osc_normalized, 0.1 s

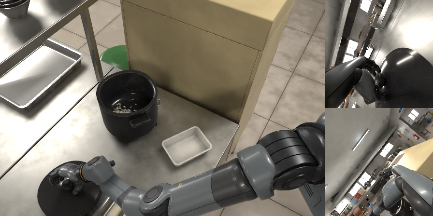R 463 -73 651, -23 97 6, 97 22 7, 96, tips 17 -13 122, 29 106 124, 6 107 125, -18 107 121. L 371 768 53, -20 42 -89, -73 -66 -15, 59, tips 17 -10 124, 27 -85 124, 6 -85 125, -16 -86 121. Camera -169 526 1120, 60 -13 -79, -22 -97 -1

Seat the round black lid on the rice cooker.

[0.000, 0.000, 0.000, 0.000, 0.000, 0.000, -1.00, 0.000, 0.000, 0.000, 0.000, 0.000, 0.000, 0.000, 0.000, 0.000, 0.000, 0.000, 0.000, 0.000, 0.000, 0.000, 0.000, 0.000, 0.000, 0.24, 0.000, -0.015, 0.000, -0.001, 0.022, -0.002, 0.000, 0.022, 0.000, 0.000, 0.023, 0.000]
